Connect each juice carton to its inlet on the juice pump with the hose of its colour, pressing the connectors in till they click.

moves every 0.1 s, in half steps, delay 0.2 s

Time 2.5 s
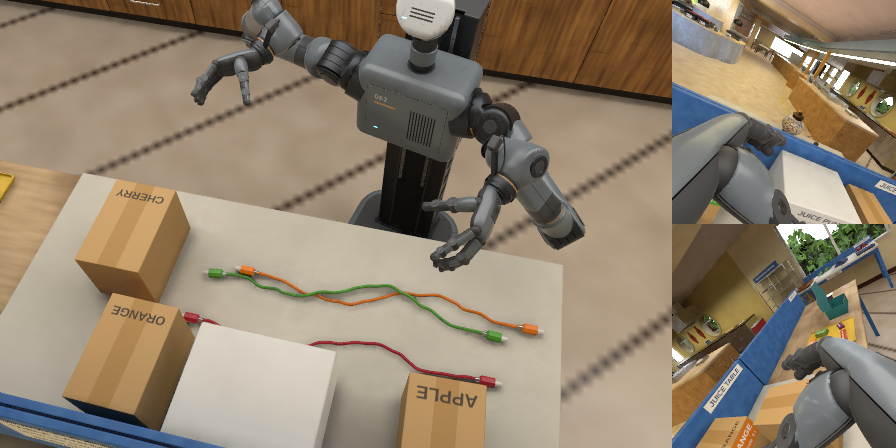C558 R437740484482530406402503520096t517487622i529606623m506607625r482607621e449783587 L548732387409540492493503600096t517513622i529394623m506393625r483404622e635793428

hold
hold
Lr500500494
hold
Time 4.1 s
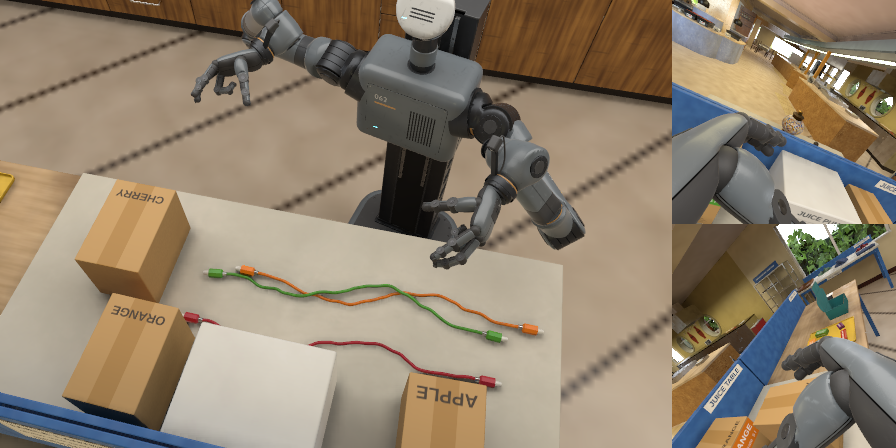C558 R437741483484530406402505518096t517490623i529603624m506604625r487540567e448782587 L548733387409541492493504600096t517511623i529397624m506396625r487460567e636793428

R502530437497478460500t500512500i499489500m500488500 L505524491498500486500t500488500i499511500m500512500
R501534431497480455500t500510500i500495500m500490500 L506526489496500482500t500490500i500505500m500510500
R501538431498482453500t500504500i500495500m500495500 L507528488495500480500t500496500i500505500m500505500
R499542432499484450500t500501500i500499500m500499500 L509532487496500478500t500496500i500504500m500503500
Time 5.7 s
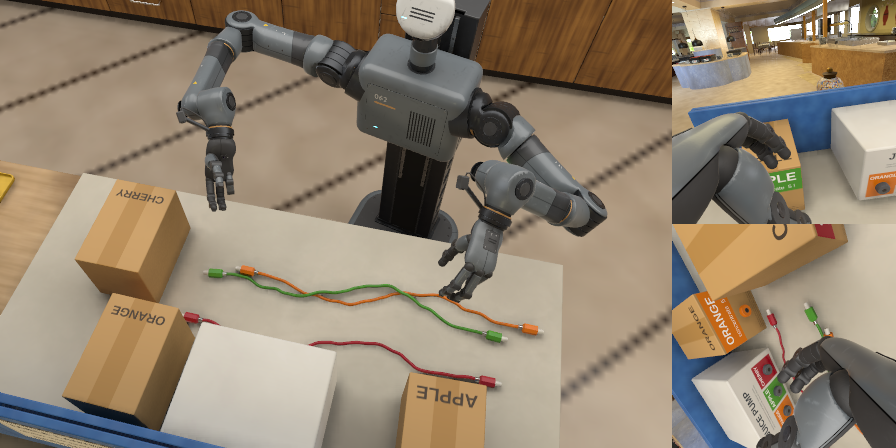C558 R434773436520484403489598482060t517508624i527585625m506585625r487540567e438770573 L558762378452587487502516599060t517491624i527415625m506415625r487460566e647785433

R500532476483514453500e498542490 L515538495498502477500
R502530477481516454500e500556487 L517536494497502475500
R505526478481516454500 L516536497497502475500
R504526480481518454500 L516540497497502475500
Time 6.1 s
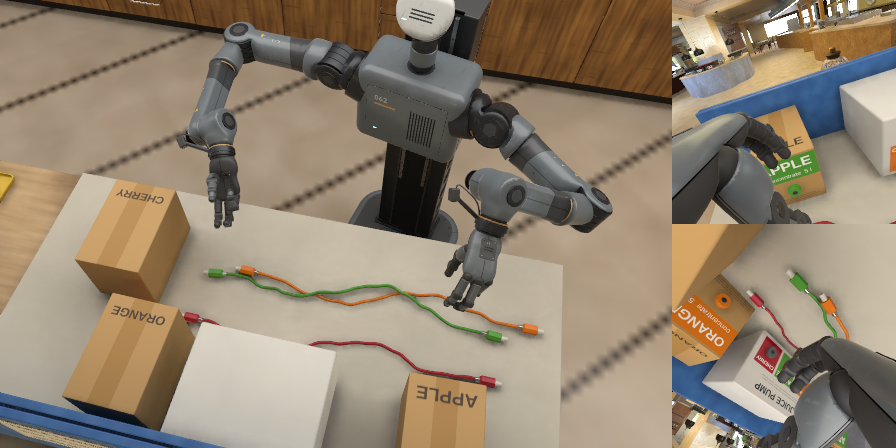C558 R432779431500467406520593468060t517508624i527585625m506585625r487540567e438780570 L562771377469594485506517598060t517491624i527415625m506415625r487460566e649783435

R505524482481518454500 L516540497497502475500
R506522484481518454500 L516538497497500475500
R507520486482518453500 L517540499497500475500
R506518489483518455500 L517538499498502477500
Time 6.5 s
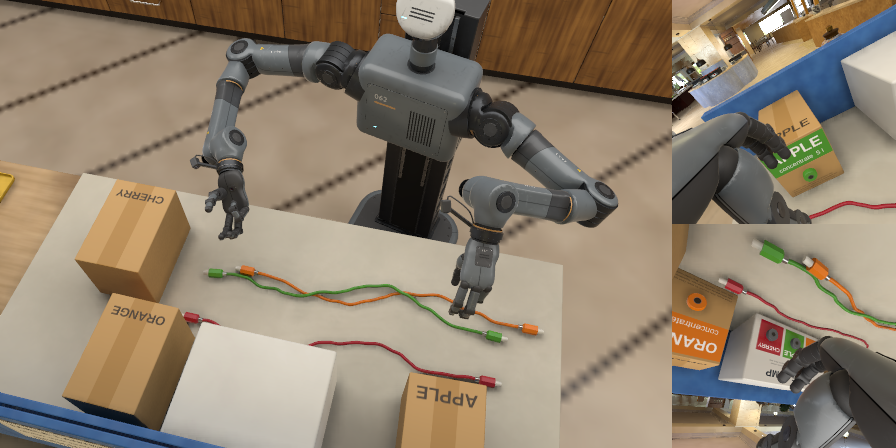C558 R432784427475458413545575451060t517508624i527585625m506585625r487540567e439791567 L566779376487598484510518598060t517491624i527415625m506415625r487460566e651780436

R506518489485520454500 L518540500498502477500
R506518489485520454500 L518542500497502475500
R505520491485520454500 L518544500497502475500
R503520492487522453500 L517542503497502475500
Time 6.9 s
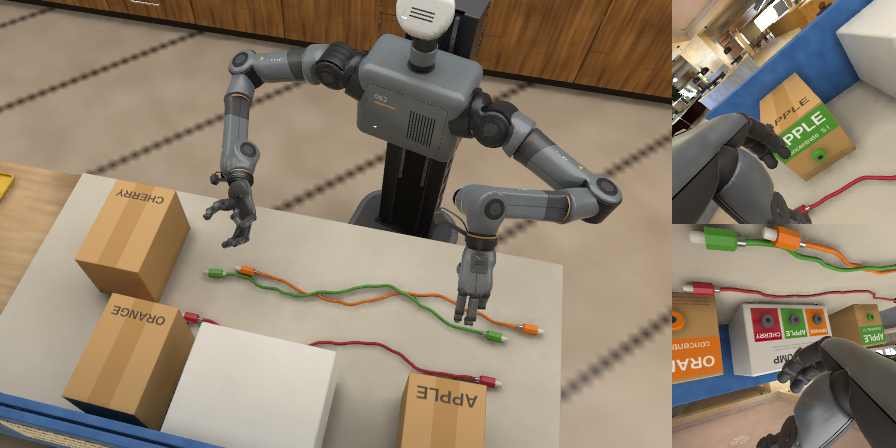C558 R432789425449461423558550436060t517508624i527585625m506585625r487540567e440797564 L571788376504598482514517597060t517491624i527415625m506415625r487460566e653778437

R503520492490522454500 L518542505497500475500
R506522493490522454500 L520544504497500475500
R504524494490522454500 L520544504498502477500
R502526495491524453500 L520542504498502477500
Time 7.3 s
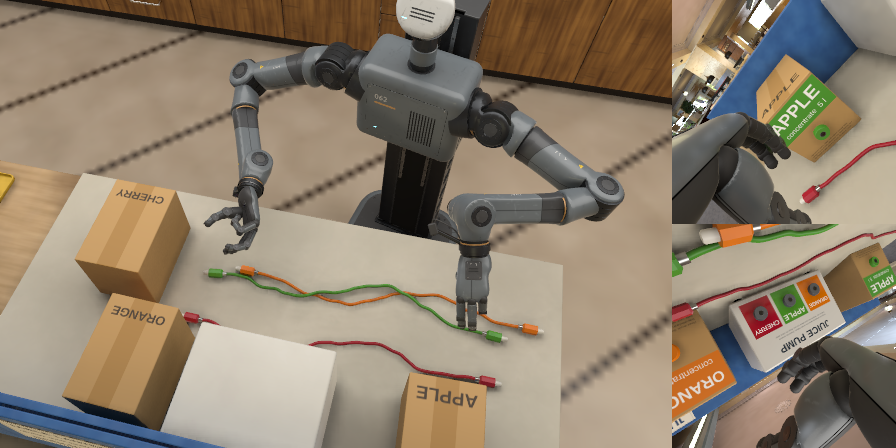C558 R432794423427477436560523423060t517508624i527585625m506585625r487540567e441802559 L575798376523595480518516597060t517491624i527415625m506415625r487460566e653777438

R501526493493524452500 L520542506497502475500
R501530493496524453500 L520542506497502475500
R501532493499524454500 L519544507500502476500
R501534493500526453500 L519540507500500476500
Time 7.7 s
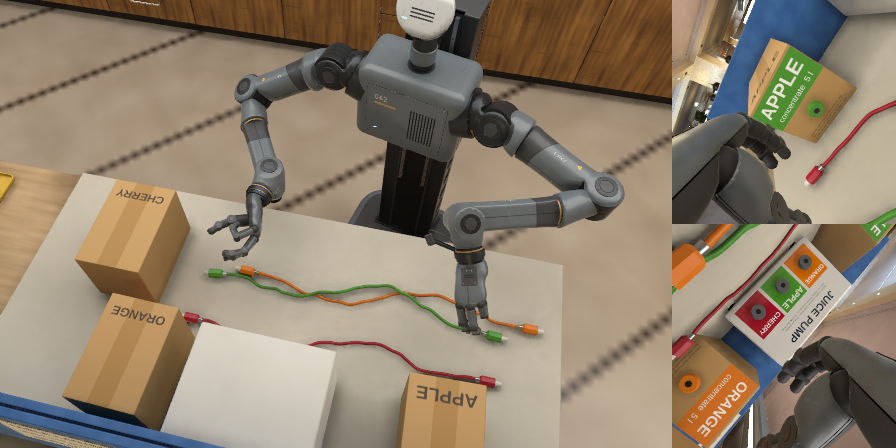C558 R432801422413502451549499413060t517508624i527585625m506585625r487540567e444811552 L580807377539589477522515596060t517491624i527415625m506415625r487460566e654777438

R499534494501528455500 L519536507499500478500
R499536494503528454500 L517534508500502480500
R498536492506528455500 L515530508500502482500
R497534493507530457500 L513524509499502483500
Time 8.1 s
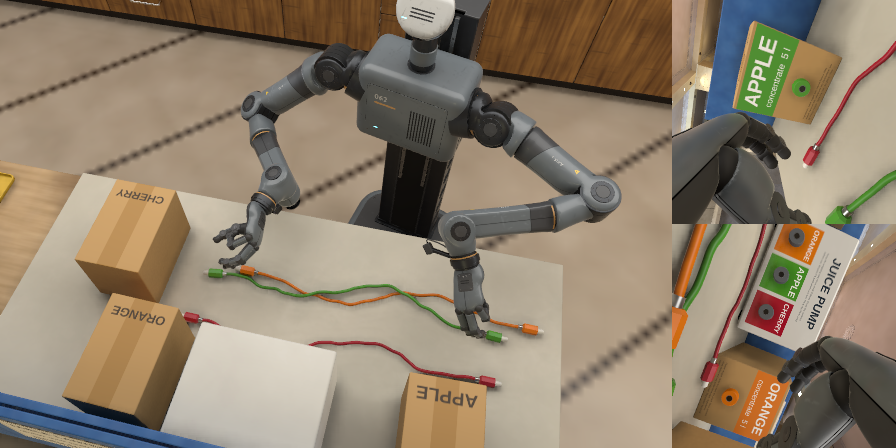C558 R432810422411533469528486405060t517508624i527585625m506585625r487540567e448818543 L585815379553581477525511596060t517491624i527415625m506415625r487460566e653780438

R497532495508530461500 L512522507500502485500
R498528496510526464500e514510449 L510520507500502487500
R501524497510522469500 L510518507499500487500
R501518497509518476500 L507514506499500489500
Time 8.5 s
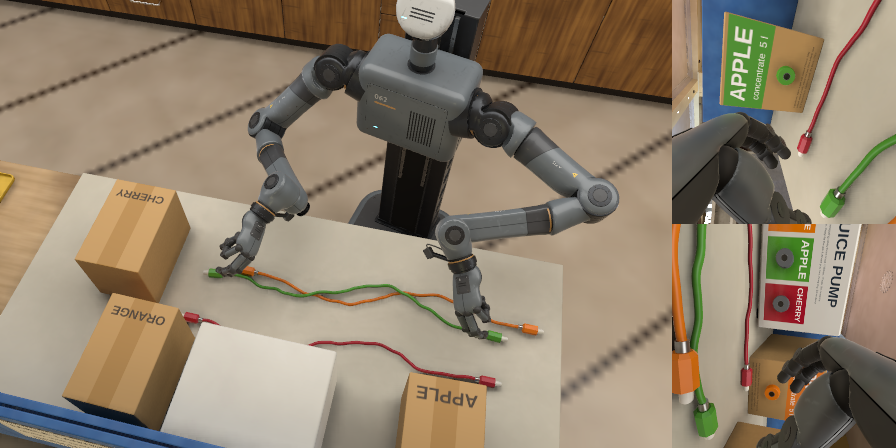C558 R432818421421560490503488401060t517508624i527585625m506585625r487540567e453822531 L588819380562575476527508596060t517491624i527415625m506415625r487460566e652781437

R502510499506514484500 L506510504500502491500
R500506500503510492500 L504506503
hold
hold
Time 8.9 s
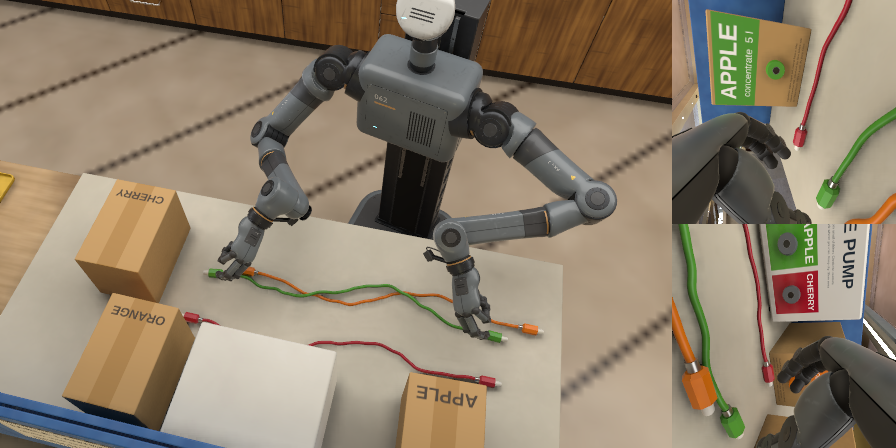C558 R433822421429570501491492401060t517508624i527585625m506585625r487540567e455823525 L589822381566570475529507596060t517491624i527415625m506415625r487460566e652782437

hold
R488520503t500503500i500495500m500495500 L513520494t500496500i500505500m500505500e507492506
R474542506502498499500 L525540488e515490513
R468552506t500503500i500495500m500495500 L531548486i500505500m500505500e517496517
R471548505t500504500i500495500m500495500 L528546485t500496500i500505500m500505500e513498514
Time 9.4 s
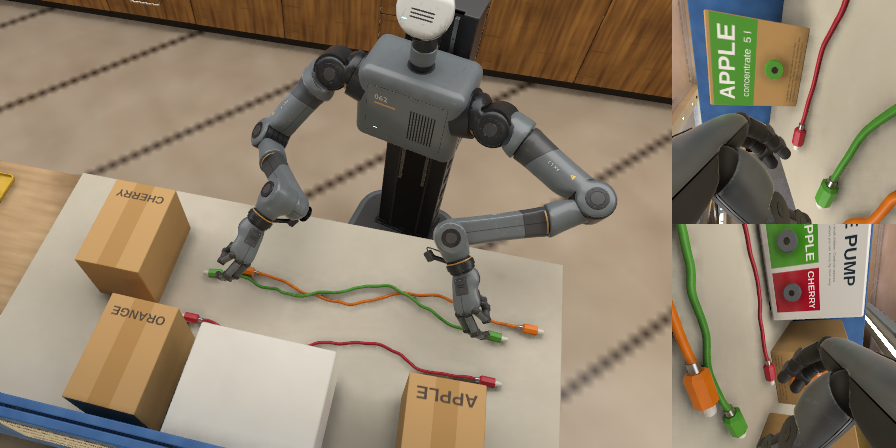C558 R431825421429570501491493401057t517510624i527583625m506582625r487540567e455824527 L591824380566570475529507596056t517490624i527417625m506417625r487460566e653781439

R478544506i500495500m500495500 L522542490i500505500m500505500
R488536503t500504500i500495500m500495500 L514534496t500496500i500505500m500505500
R494526501t500504500i500495500m500495500 L504524498t500496500i500505500m500505500
R497514499t500504500i500495500m500495500 L502516499t500496500i500505500m500505500
